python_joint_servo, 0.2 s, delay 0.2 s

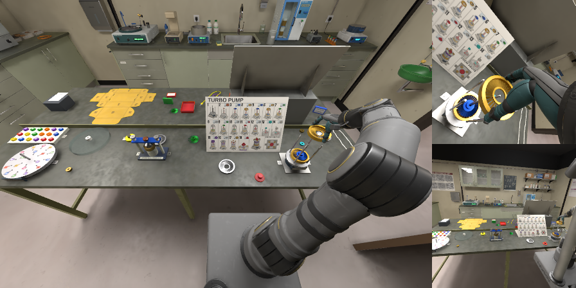R joints 57 15 12 91 31 50 -61, 453 -280 251, 2 0 -100, 100 0 2, 81, tips 13 -8 104, 18 86 105, 3 86 105. Torso joints 570. Base. Head 0 50. Camera 18 161 688, 64 0 -77, 0 -100 0
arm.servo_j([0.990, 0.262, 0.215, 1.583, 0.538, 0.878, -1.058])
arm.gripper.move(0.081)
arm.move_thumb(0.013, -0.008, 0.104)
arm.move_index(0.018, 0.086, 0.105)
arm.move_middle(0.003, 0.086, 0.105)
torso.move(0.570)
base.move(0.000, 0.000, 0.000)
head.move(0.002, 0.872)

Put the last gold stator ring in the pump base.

arm.servo_j([0.990, 0.260, 0.215, 1.583, 0.538, 0.879, -1.057])
arm.gripper.move(0.067)
arm.move_thumb(0.013, 0.015, 0.107)
arm.move_index(0.018, 0.073, 0.108)
arm.move_middle(0.004, 0.078, 0.105)
base.move(0.004, 0.013, -0.001)
